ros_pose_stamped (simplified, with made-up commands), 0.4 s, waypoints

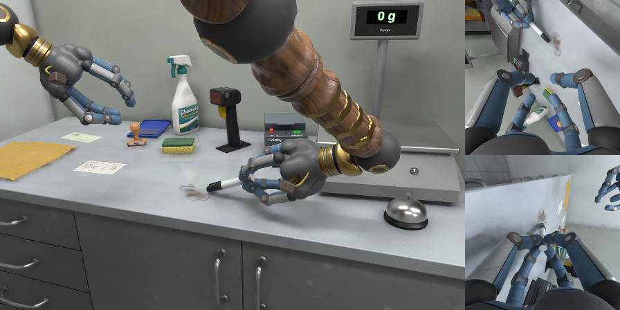R 798 1 61, 4 92 -39, 72 25 65, 12, tips 0 -15 179, 16 1 179, -1 17 179, -16 0 178. L 731 294 216, 55 -50 -67, -82 -15 -56, 51, tips 0 35 179, 35 0 179, 0 -35 179, -35 0 179. Camera 82 -337 430, 82 44 -36, 46 -89 -3
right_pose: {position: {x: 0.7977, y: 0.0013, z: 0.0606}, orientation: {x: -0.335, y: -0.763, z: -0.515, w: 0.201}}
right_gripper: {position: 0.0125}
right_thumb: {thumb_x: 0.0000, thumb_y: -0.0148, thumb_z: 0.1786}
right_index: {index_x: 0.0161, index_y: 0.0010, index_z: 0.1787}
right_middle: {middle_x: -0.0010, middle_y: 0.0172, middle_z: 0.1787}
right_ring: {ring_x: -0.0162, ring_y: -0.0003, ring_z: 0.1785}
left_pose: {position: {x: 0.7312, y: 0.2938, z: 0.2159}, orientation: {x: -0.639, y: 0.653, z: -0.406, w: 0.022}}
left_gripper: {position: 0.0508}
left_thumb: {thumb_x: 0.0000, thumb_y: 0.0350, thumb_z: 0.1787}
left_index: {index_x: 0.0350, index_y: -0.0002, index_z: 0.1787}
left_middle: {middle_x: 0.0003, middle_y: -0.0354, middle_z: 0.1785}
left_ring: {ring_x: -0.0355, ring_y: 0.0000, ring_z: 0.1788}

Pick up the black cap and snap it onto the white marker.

right_pose: {position: {x: 0.7964, y: -0.0012, z: 0.0378}, orientation: {x: -0.352, y: -0.804, z: -0.447, w: 0.174}}
right_gripper: {position: 0.0150}
right_thumb: {thumb_x: 0.0000, thumb_y: -0.0165, thumb_z: 0.1786}
right_index: {index_x: 0.0179, index_y: 0.0010, index_z: 0.1789}
right_middle: {middle_x: -0.0013, middle_y: 0.0190, middle_z: 0.1789}
right_ring: {ring_x: -0.0179, ring_y: -0.0005, ring_z: 0.1786}
left_pose: {position: {x: 0.7311, y: 0.2938, z: 0.2160}, orientation: {x: -0.639, y: 0.653, z: -0.406, w: 0.022}}
left_gripper: {position: 0.0513}
left_thumb: {thumb_x: 0.0000, thumb_y: 0.0348, thumb_z: 0.1790}
left_index: {index_x: 0.0351, index_y: -0.0002, index_z: 0.1787}
left_middle: {middle_x: 0.0003, middle_y: -0.0355, middle_z: 0.1785}
left_ring: {ring_x: -0.0351, ring_y: 0.0000, ring_z: 0.1793}
